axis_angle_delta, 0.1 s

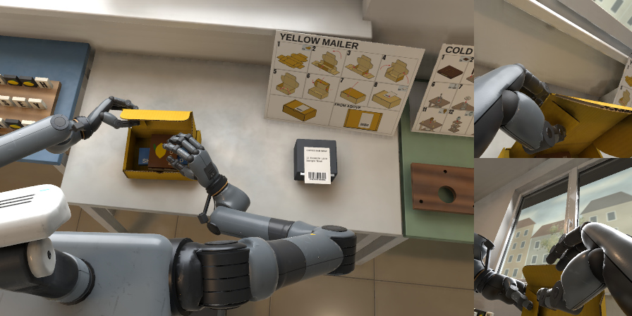R 430 -64 201, 48 86 -18, 37 -1 93, 37, tips 17 20 123, 26 74 125, 6 74 125, -15 74 121. L 558 51 160, -1 -91 -42, -100 1 0, 11, tips 16 -28 122, 24 -55 124, 6 -56 123, -13 -56 119. Base. Camera -20 -242 1298, 37 0 -93, 2 -100 1

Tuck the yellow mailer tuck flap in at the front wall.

right position: 0.1 -0.3 1.2; rotation: -0.25 0.48 -0.84 2.1; gripper: 3.7; thumb: 0.0 0.0 0.0; index: 0.1 0.0 0.0; middle: 0.0 0.0 0.0; ring: 0.0 0.0 0.0
left position: -0.2 0.1 0.0; gripper: 4.0; thumb: 0.0 1.4 0.1; index: 0.2 -1.9 0.1; middle: 0.0 -1.7 0.0; ring: -0.2 -1.7 0.1
base: 0.0 0.0 0.0
